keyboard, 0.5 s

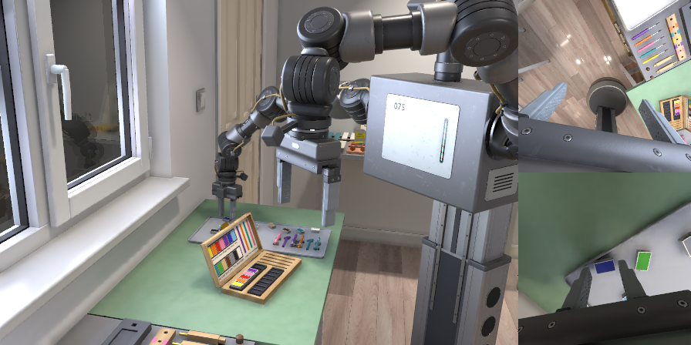R -110 721 1831, 0 100 0, 84 0 -54, 41. L 81 298 796, 0 100 0, -53 0 85, 110. Base. Camera 756, 1 29 96, 100 -2 0

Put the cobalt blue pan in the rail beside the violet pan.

R> a1 f10
